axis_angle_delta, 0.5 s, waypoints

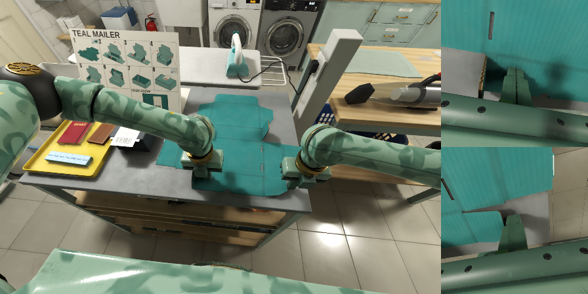R 383 -184 23, 1 1 -100, 2 -100 -1, 0. L 389 78 15, 0 -8 -100, -2 -100 8, 0. Base. Head 6 53. Camera 131 8 526, 59 7 -80, 11 -99 0

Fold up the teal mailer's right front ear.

right position: -0.3 6.4 4.4; rotation: 1.00 0.09 -0.03 5.8
left position: 0.0 0.0 -0.6; rotation: -0.84 0.54 -0.06 0.2; gripper: 0.5
base: 0.0 0.0 0.0
